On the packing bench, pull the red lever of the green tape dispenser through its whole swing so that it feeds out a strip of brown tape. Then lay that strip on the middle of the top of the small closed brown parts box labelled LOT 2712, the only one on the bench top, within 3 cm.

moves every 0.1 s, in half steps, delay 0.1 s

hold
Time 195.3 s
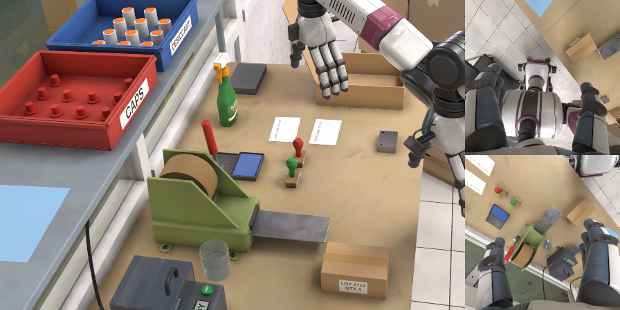C536 R528698592500600500550500414126t500425645i523574647m500574647r477574647e580676543 L574699494500600500450500586126t500576645i523426647m500426647r477426647e628679450

R500502500 L500502500
hold
R497502499e502494499 L499502498e504494498
Re506488499 Le505490498
Re508486499 L500500500e505486498
Re508484499 L498502501e508486499
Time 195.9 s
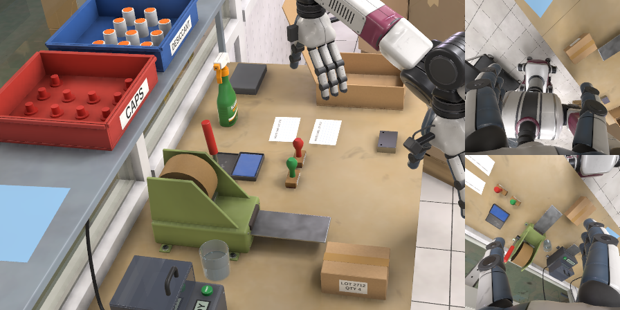C536 R528698592500600500550500414126t500425645i523574647m500574647r477574647e580675543 L574699494500600500449500586126t500576645i523426647m500426647r477426647e628678449

Re510482498 Le510484498
Re513480499 Le510482498
R500502500e513476501 L500502500e513478499
R500502500e515474500 Le514476498
Re515472500 Le514474498
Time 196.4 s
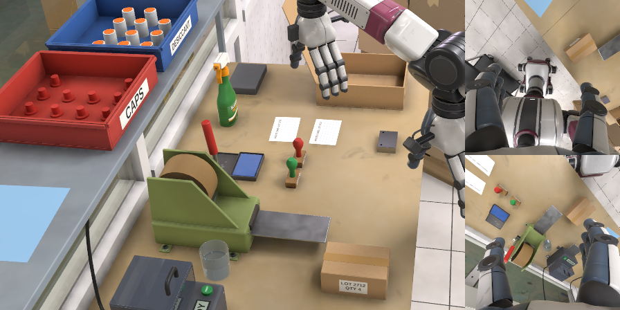C536 R528699592500600500550500414126t500425645i523574647m500574647r477574647e583669543 L574699494500600500450500586126t500576645i523426647m500426647r477426647e631673449

Re513470501 Le513472499
Re514468502 Le513472501
Re514470502 L500502500e513472501
Re512472501 Le513474499
Re512470501 Le511472500
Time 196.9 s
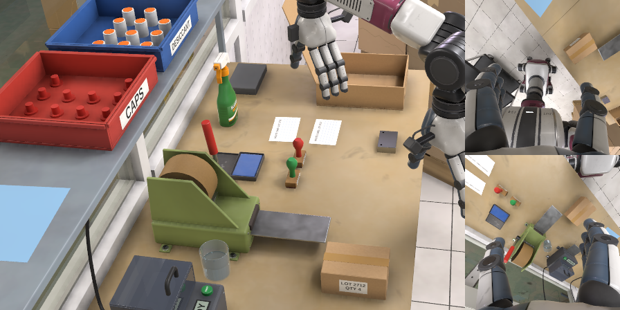C536 R528699592500600500550500414126t500425645i523574647m500574647r477574647e587661544 L574699494500600500450500586126t500576645i523426647m500426647r477426647e635666449

Re512468501 Le511470500
Re512468501 Le511470500
R500500500e509470500 L500500500e508472499
R500500500e506470499 L500500500e507472497
Re506468499 Le505470498
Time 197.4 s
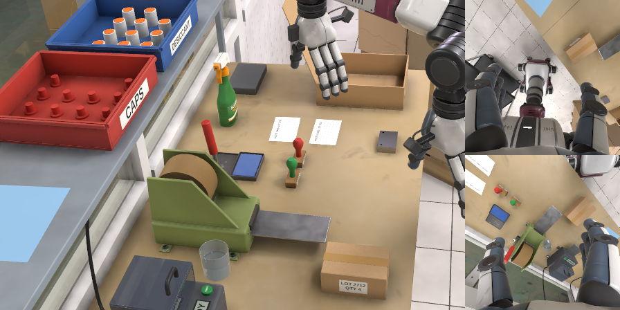C536 R528699592500600500550500414126t500425645i523574647m500574647r477574647e590653544 L574700494500600500450500586126t500576645i523426647m500426647r477426647e637658449

Re506468499 Le505470498
Re504470498 Le503472497
R499498498e501470497 Le503472497
Re500470496 L499498498e502470495
Re498470495 Le500470496
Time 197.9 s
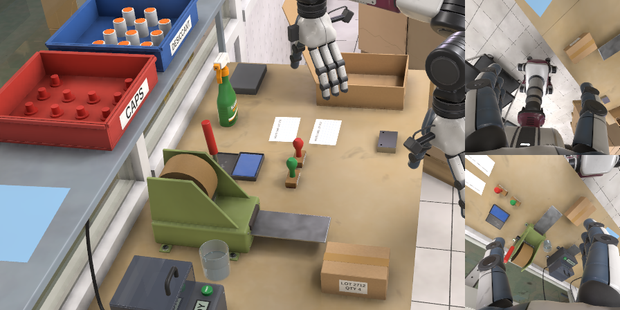C536 R528699592500600500550500414126t500425645i523574647m500574647r477574647e591645544 L574700494500600500450500586126t500576645i523426647m500426647r477426647e639651448

Re498474496 Le500476496
Re498480496 L500500500e500482496
Re499484498 Le498486496
R500498500e499486498 Le499486498
Re499490498
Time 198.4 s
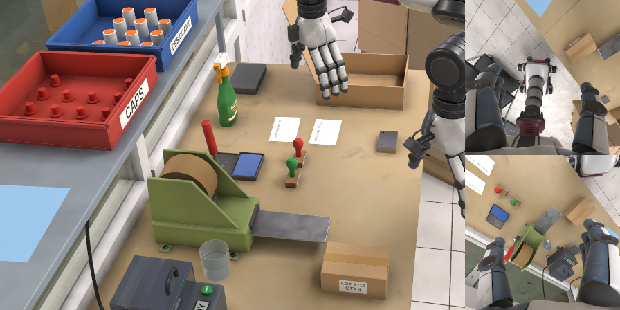C536 R528699592500600500550500414126t500425645i523574647m500574647r477574647e591638543 L574699494500600500450500586126t500576645i523426647m500426647r477426647e638645447

hold
R500498500 L500498500
hold
hold
hold
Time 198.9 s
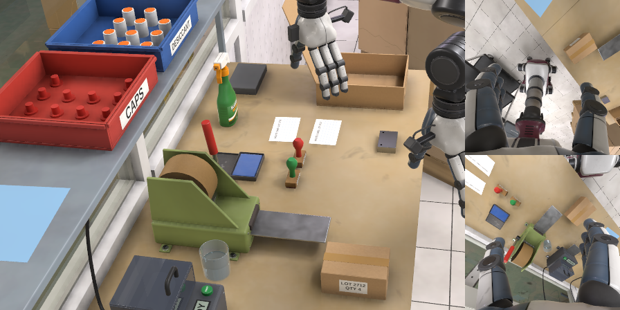C536 R528699592500600500550500414126t500425645i523574647m500574647r477574647e590637543 L574699494500600500450500586126t500576645i523426647m500426647r477426647e638643447

hold
R480508509496502506500t500504500i500496500m500496500r500496500e495488518
R461516520495504513500t500512500i500488500m500488500r500488500e489476538
R445524529490506518500e484470558
R438528533489506520500t500510499i500490499m500490499r500490499e484468571
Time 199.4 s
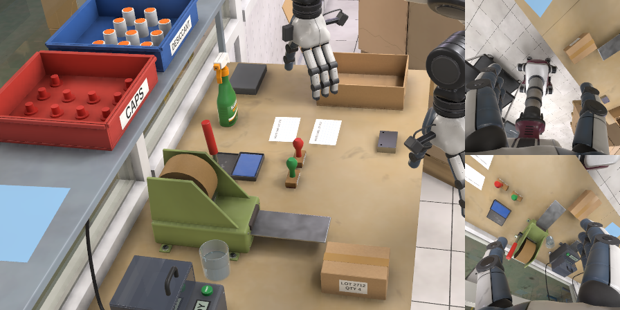C536 R522701595494600497549501413116t500432646i523566647m500566647r477566647e589635547 L574699494500600500450500586126t500576645i523426647m500426647r477426647e638643447

R432532533488508523500t500507499i500490499m500490499r500490499e480476573
R429530532487508525500t500506500i500489500m500489500r500489500
R432530533487506525500t500506500i500488500m500488500r500488500
R430532534487506525500t500507500i500487500m500487500r500487500
R430532534487508524500t500508500i500488500m500488500r500488500e464514556
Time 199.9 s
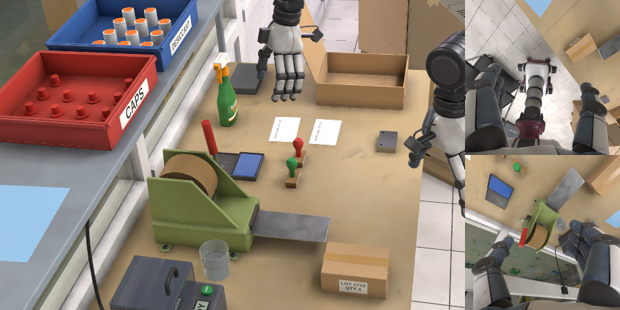C536 R504709603474596487543500410090t500442645i523550647m500550647r477550647e582631565 L574699494500600500450500586126t500576645i523426647m500426647r477426647e638643447

R430532534487508524500t500509499i500488500m500488500r500488500e464520556
R431536531487506524500t500509499i500488500m500488500r500488500e466522560
R432538529487506524500t500510500i500495500m500495500r500495500
R434542523487506524500t500510500i500495500m500495500r500495500
R439546517488506521500t500511500i500496500m500496500r500496500e476524572
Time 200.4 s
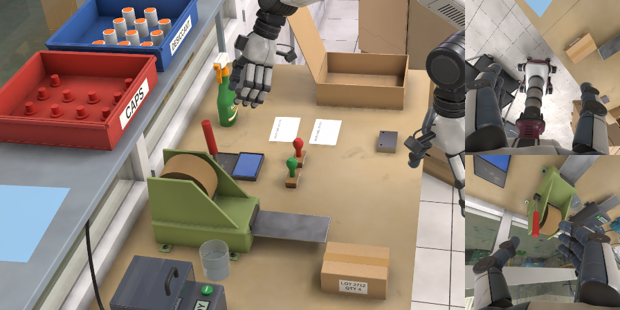C536 R485718611454586478538496407064t500453645i523535647m500535647r477535647e573636581 L574699494500600500450500586126t500576645i523426647m500426647r477426647e638643447

R447544509489506518500t500512500e491514592
R456538500490504516500t500503500e502508600
R469530494494502511500t500513498i500492499m500492499r500492499e500512577
R479524492498502505500t500502500i500499500m500499500r500499500e497514543
R489514494t500513498i500494499m500494499r500494499
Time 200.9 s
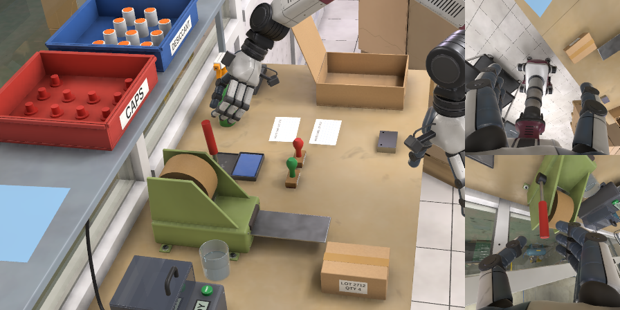C536 R473728612443577473535493406044t500466644i523528646m500528646r477528646e569641602 L575699494500600500450500586126t500576645i523426647m500426647r477426647e638643447

Rt500500501i500503500m500503500r500503500
R500500500
hold
R497504497t500504500i500496500m500496500r500496500
R482526490i500496501m500496501r500496501e489522514
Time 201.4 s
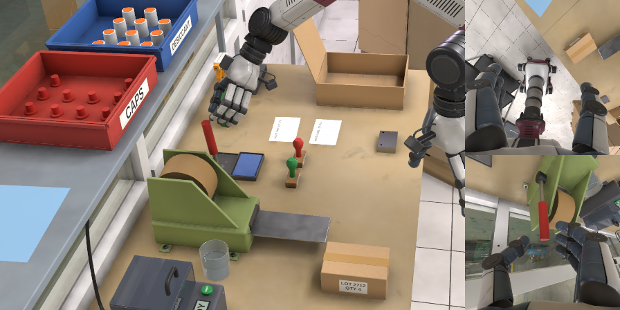C536 R472730612442577473534493406044t500468645i523530646m500530646r477530646e569642604 L575699494500600500450500586126t500576645i523426647m500426647r477426647e638643447

R468548482t500505500e478542523
R460558481t500505500i500496500m500496500r500496500e471554524
R460552481t500505500i500494500m500494500r500494500e473554519
R468542484t500505500e478548514
R477530488t500505500i500495500m500495500r500495500e484536509
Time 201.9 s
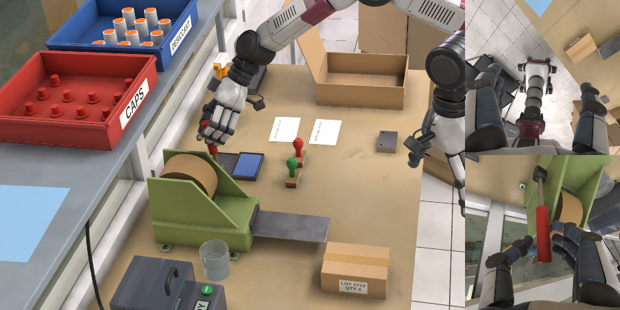C536 R464741607443577473534493406031t500475645i523524647m500524647r477524647e563653608 L574699494500600500450500586126t500576645i523426647m500426647r477426647e638643447

R487516495t500505500i500495500m500495500r500495500
Rt500505500i500495500m500495500r500495500
Rt500505500i500495500m500495500r500495500
Rt500505500i500494500m500495500r500495500
Rt500505500i500494500m500495500r500495500
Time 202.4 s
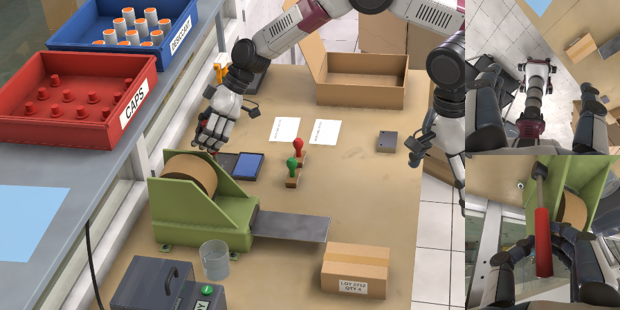C536 R461745606442577473534493406016t500482645i523517647m500516647r477516647e561658609 L575699494500600500450500586126t500576645i523426647m500426647r477426647e638643447

Rt500505500i500498499m500495500r500495500
Rt500505500i500499499m500494500r500494500
Rt500505500m500494500r500494500
Rt500505500m500494500r500494500
Rt500505500m500495500r500495500
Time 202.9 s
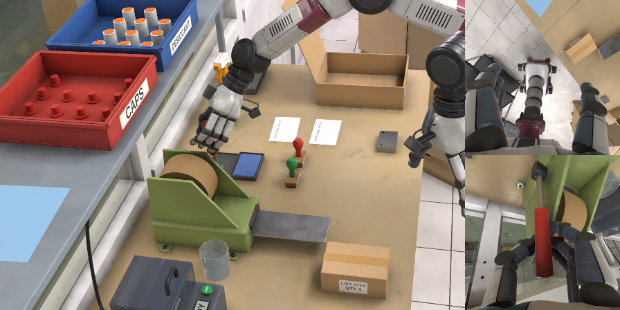C536 R461745606442577473534493406002t500489645i523517647m500508647r477508647e561658609 L574699494500600500450500586126t500576645i523426647m500426647r477426647e638643447

R503502501501500502500t500505500
R511500500501500506500t500507497i500494498m500496498r500496498
R523498496502500510500t500510494i500492497m500494496r500495497
R538500492504500514500t500502498i500496499m500497498r500500499e535476568
R552502489506500517500t500512493i500492497m500492496r500496498e549486599
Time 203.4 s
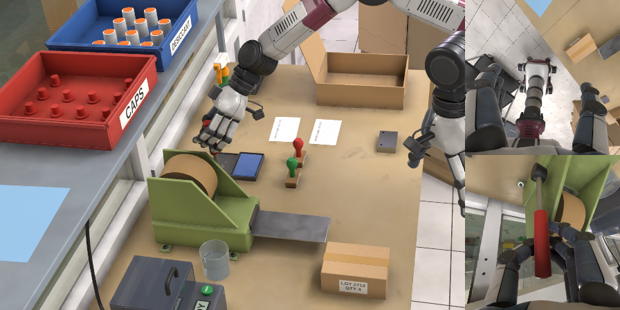C536 R464745606438574474534496406000t500493644i523516647m500506647r477502645e563655613 L574699494500600500450500586126t500576645i523426647m500426647r477426647e638643447

R567510487505500522500t500523486i500486494m500486493r500491495
R576518483507498525500t500528481i500482493m500483491r500487493
R577528481509498529500i500482492
R574538480509498529500t500524484i500481492m500481491e549588599
R566544481506498528500t500523485r500499500e531580563
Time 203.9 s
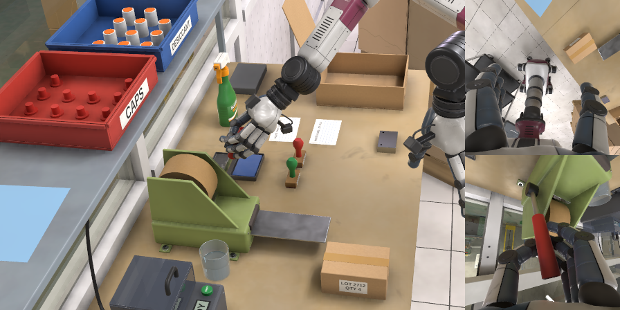C536 R480748601422560479534511406000t500496642i523514647m500507647r477491639e578663644 L574699494500600500450500586126t500576645i523426647m500426647r477426647e638643447

R558546482504500524500t500524484i500483493e518570540
R549548487505500520500e510566526
R543548489506500517500e506558519
R536546492504500514500r500499500e504550514
R531542495503498512500e501542508
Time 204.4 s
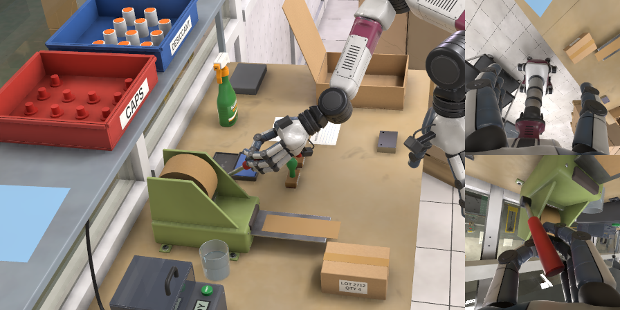C536 R490756598411543482530523407000t500497642i523509645m500508647r477490639e583680654 L574699494500600500450500586126t500576645i523426647m500426647r477426647e638643447

R525538497501498508500e503540507
R522534499500500504500e502534505
R516526501501500502500m500480491
R516526501501500497500
Rt500525483
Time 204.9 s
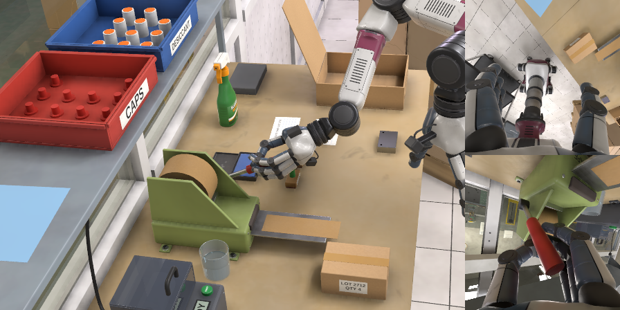C536 R493759597408535482529527408000t500496642i523507645m500507647r477489639e583687655 L575699494500600500450500586126t500576645i523426647m500426647r477426647e638643447

hold
R514522502m500480490
R508510503497500488500e494474492
R496494506495500480500e481434473
R481474511494500476500e475398454
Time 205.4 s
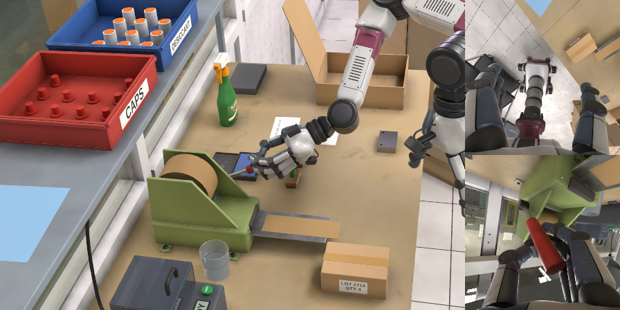C536 R492759597409538481529526408000t500496642i523508645m500507647r477489639e582684654 L575699494500600500450500586126t500576645i523426647m500426647r477426647e638643447

R467462515492500473500e477382440
R454458519492502468500i500488494e480394432
R442460522492502464500e482420436
R436466523493502466500
R436474523493502470500
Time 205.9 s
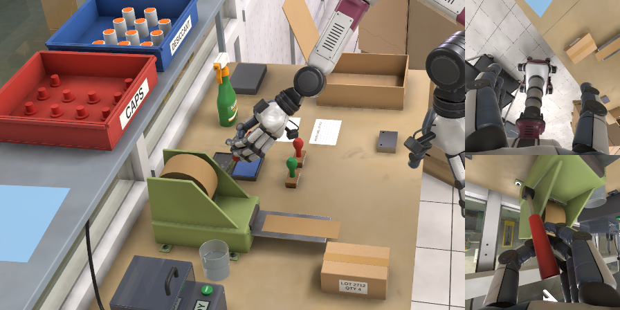C536 R479748601423560477535509407000t500496642i523510645m500507647r477489639e577659640 L574699494500600500450500586126t500576645i523426647m500426647r477426647e638643447

R441482520495502474500t500524484
R447488520496502477500i500484493
R455492516496502482500
R463496515498500486500i500482492
R471496513500500489500
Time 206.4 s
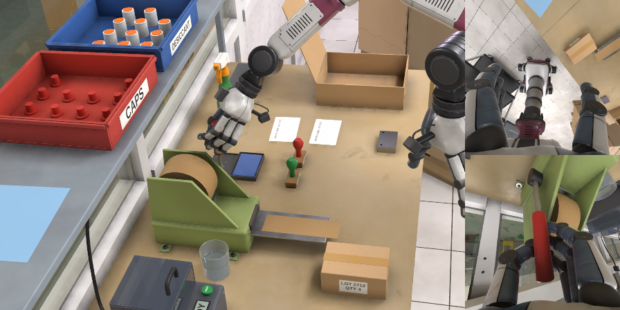C536 R465745604438574473535496406000t500497642i523512646m500508647r477489639e568658628 L574699494500600500450500586126t500576645i523426647m500426647r477426647e638643447

R478498510500500491500
R488496508
Rt500522485
hold
Rr500499500
Rt500517490i500486494m500483493
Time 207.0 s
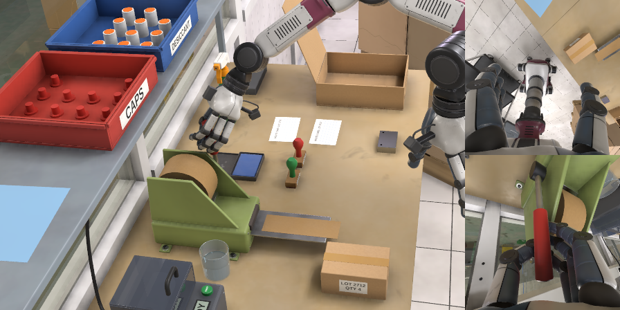C536 R461745605442577472535493407000t500498641i523512646m500509647r477489639e564662624 L574699494500600500450500586126t500576645i523426647m500426647r477426647e638643447

R501490506t500506497i500495498m500494498r500500499
R501480506t500499500i500501500m500501500r500501500
R503468507t500498500i500502500m500502500r500503501
R507458506t500497499i500502499m500503499r500505501
R510450508t500497499i500501499m500503499r500506501
R513442509500502500500t500485501i500509499m500511500r500518504
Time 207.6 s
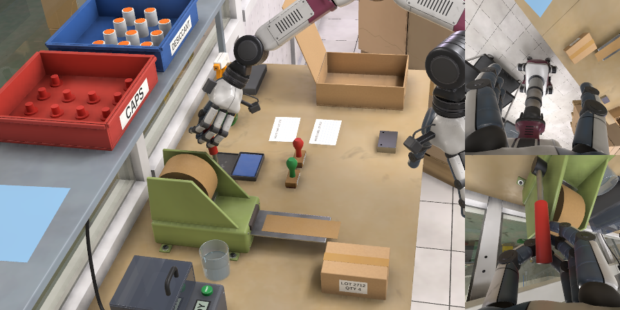C536 R461740606442577473535493406000t500494643i523518647m500511648r477491639e566659624 L574699494500600500450500586126t500576645i523426647m500426647r477426647e638643447

R526434514497514499500t500480501i500512499m500511500r500524506
R542428516497526497500t500480501i500512499r500524506e542418477
R563434513494536496500t500487501i500504500m500504499r500517504e553402463
R578454508492544497500t500497501i500497500r500510502
R586498485488548499500t500502500i500493500
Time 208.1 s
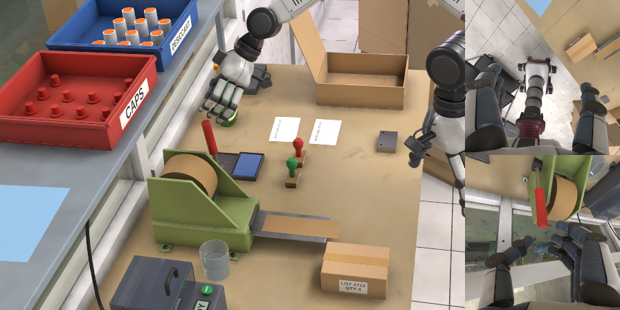C536 R470723610439577480519490402032t500473644i523530646m500522647r477517646e576641621 L575699494500600500450500586126t500576645i523426647m500426647r477426647e638643447

R587542460487550499500i500494500r500503500
R582568443484548503500
R577578438480544505500
R576578439476538506500t500501500
R578578445473532508500e478534539
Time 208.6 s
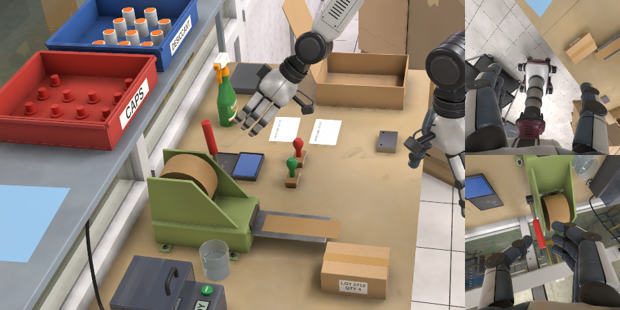C536 R490731602433574497480478405031t500474645i523524646m500523647r477523646e582629608 L574699494500600500450500586126t500576645i523426647m500426647r477426647e638643447

R582574449467528509500e477556581
R588570458463524510500e479576604
R594564464458520510500e484598619
R597560471454516510500
R594558475452512511500
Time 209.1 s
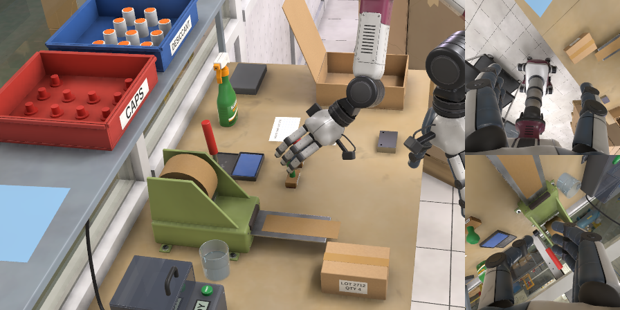C536 R515752587426567494457447427030t500475645i523523646m500523647r477523646e577645628 L574699494500600500450500586126t500576645i523426647m500426647r477426647e638643447

R590556477453508508500
R586552476452506506500
R582548478453504504500e526610558
R575546481455500503500e527594540
R567546483461498502500
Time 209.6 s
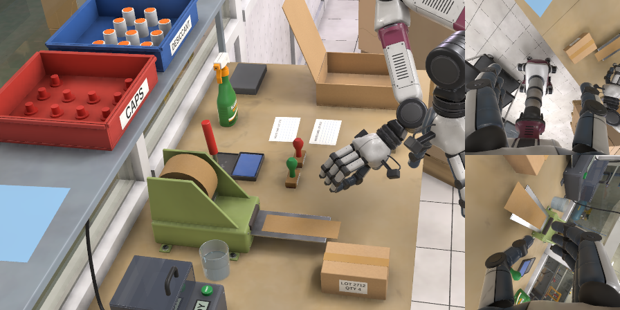C536 R539766580421555474457419461030t500475645i523523646m500523647r477523646e581679653 L574699494500600500450500586126t500576645i523426647m500426647r477426647e638643447

R553548482472500502500
R538550483485500500500
R517550484
R501550487
R491544489
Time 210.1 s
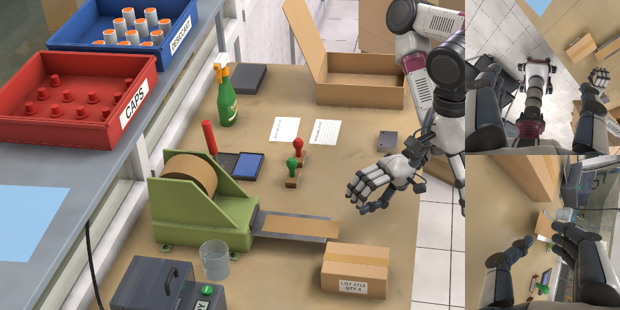C536 R551778575420547463458412480030t500475645i523523646m500523647r477523646e596707663 L575699494500600500450500586126t500576645i523426647m500426647r477426647e638643447

R485536491
R483528492
R487522495
R493512499
hold
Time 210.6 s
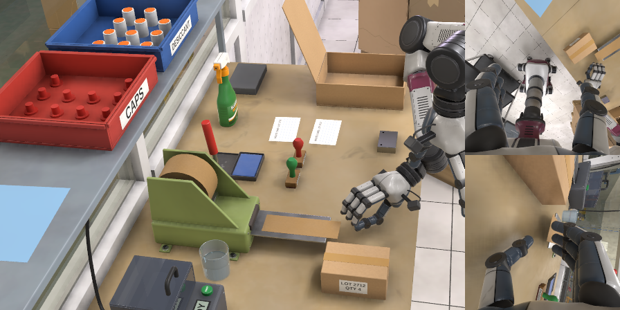C536 R548788573420547463458412480030t500475645i523523646m500523647r477523646e603720663 L574699494500600500450500586126t500576645i523426647m500426647r477426647e638643447

hold
R478500495t500503500i500496500m500496500r500496500
R457502489t500504500i500495500m500495500r500495500
R454504486t500504500m500495500
R457502489t500504500i500495500m500495500r500495500e505526491
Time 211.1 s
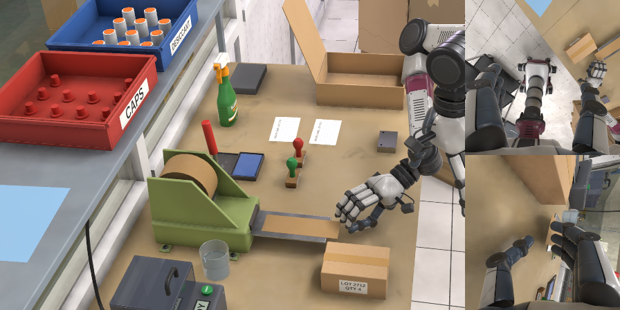C536 R543788572420547463458412480026t500477645i523521647m500521647r477520646e603722662 L574699494500600500450500586126t500576645i523426647m500426647r477426647e638643447

R467500491t500504500i500495500m500495500r500495500e507524492
R477502493t500504500i500495500m500495500r500495500e507518497
R486502498t500504500i500495500m500495500r500495500e505510498
Rt500504500i500495500m500495500r500495500
Rt500504500i500495500m500495500r500495500
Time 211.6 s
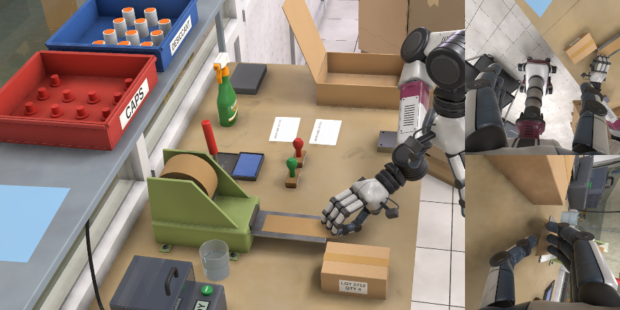C536 R535789570420547463458412480014t500482645i523514647m500514647r477514646e604727660 L574699494500600500450500586126t500576645i523426647m500426647r477426647e638643447

R502500499t500504500i500495500m500495500r500495500
Rt500504501i500495500m500499500r500499500
Rt500504501i500500499
Rt500504500i500501499
Rt500506500
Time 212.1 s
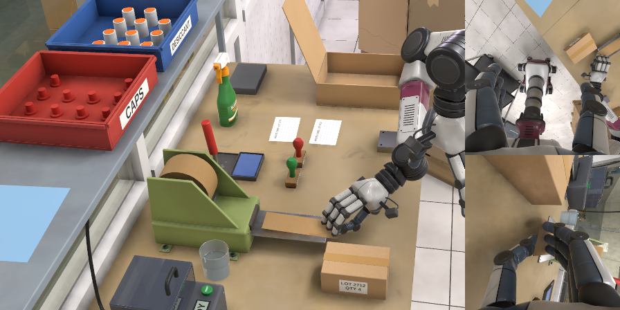C536 R535788570420547463458412480006t500487645i523509647m500510647r477511647e604727660 L574699494500600500450500586126t500576645i523426647m500426647r477426647e638643447

Rt500504499m500499499
Rt500503499i500498500m500497499r500497499
Rt500504497i500496499m500495498r500496498
Rt500505497i500495498r500495498
Rt500506497i500494498m500494498r500495498
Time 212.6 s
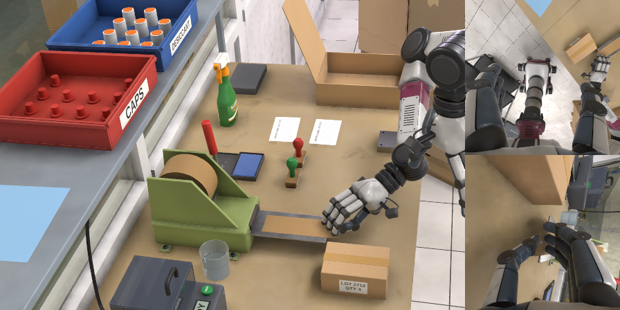C536 R535789570420547463458412480001t500492645i523511647m500510647r477510647e604727660 L574699494500600500450500586126t500576645i523426647m500426647r477426647e638643447

Rt500507497
Rr500495499
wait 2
R501494502497494499500
R501486502497488499500
R501476502497482499500
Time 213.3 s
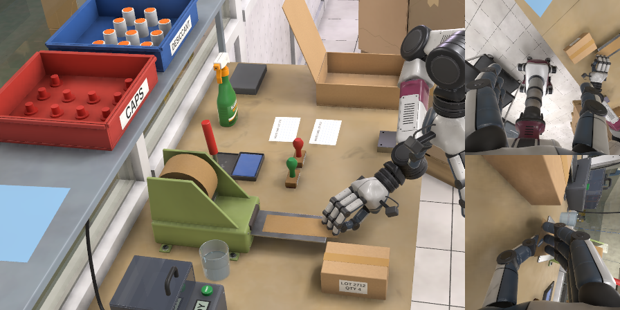C536 R535788570421546460458411480000t500492644i523509646m500509646r477509647e604726661 L574699494500600500450500586126t500576645i523426647m500426647r477426647e638643447

R501466502496478502500
R503458503495472502500
R506454499495466502500
R510454493492462501500e384328438 Le502500499
R511452486490460502500e409358431
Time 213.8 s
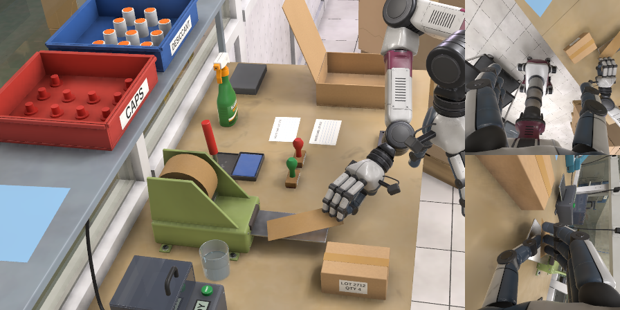C536 R537778570433543440466410473000t500493644i523508646m500508646r477508647e592701662 L575699495500600500450500586126t500576645i523426647m500426647r477426647e638643447

R505446498491462504500e460396455
R511448500491464504500e485426472
R512450497489464505500e488442475
R512454492489464505500
R516458486487464506500
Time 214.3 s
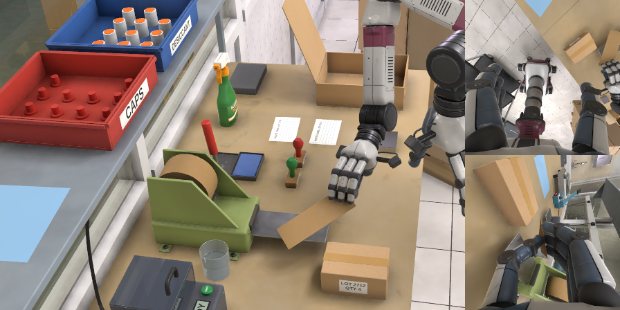C536 R541764568457535417479406472000t500494643i523508646m500508646r477508646e578673649 L575699494500600500450500586126t500576645i523426647m500426647r477426647e638643447

R522462481487464506500
R528476474487464506500t500504499i500496499r500496498
R530494469485466507500
R528508470485470507500
R523514474487472506500e487546501
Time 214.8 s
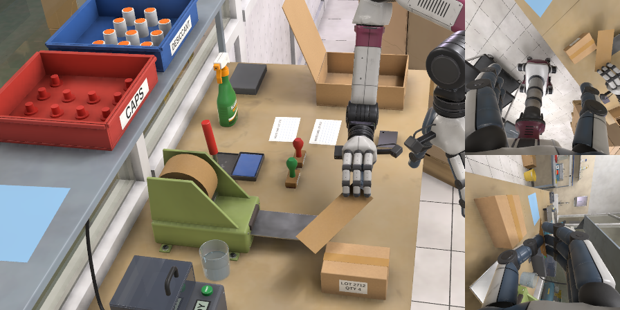C536 R548758561484522404493403478000t500493644i523508646m500508646r477508646e574670643 L574699494500600500450500586126t500576645i523426647m500426647r477426647e638643447

R521516477489476505500e484542494
R518516481491480504500e485534491
R516514482495486504500e486526489
R517514484496492502500t500505498i500495498m500496499
R511508491
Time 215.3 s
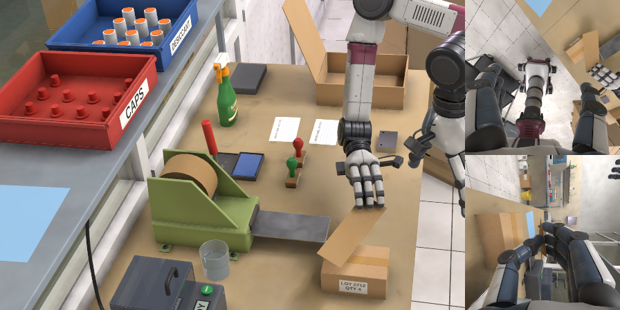C536 R553761555502514401500401486000t500493644i523508646m500508646r477508646e570680642 L574699494500600500450500586126t500576645i523426647m500426647r477426647e638643447

R505504496
hold
R500500500
R498504501
R500520500504500500500
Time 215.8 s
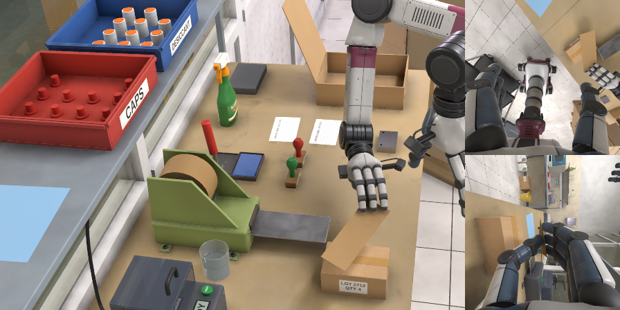C536 R554762554502514401500401486000t500493644i523507646m500508647r477508646e569682641 L574699494500600500450500586126t500576645i523426647m500426647r477426647e638643447

R500540500509500500500
R500552500512500501500
R500554500512500501500
R500550500512500501500
R500544500511500500500
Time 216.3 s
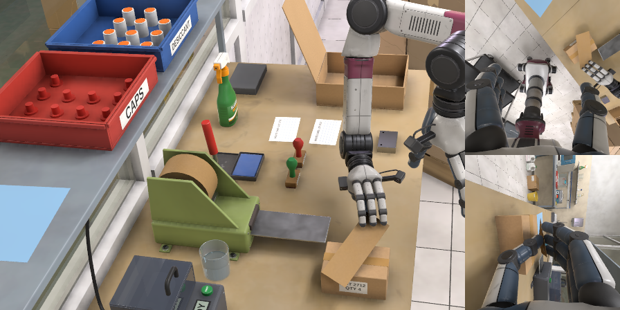C536 R554774554502522402501402478000t500493644i523507646m500508647r477508646e566686637 L574699494500600500450500586126t500576645i523426647m500426647r477426647e638643447

R500538500509502500500e491516491
R500530500507500501500e497518493
R500524500504500500500
R500518500
hold
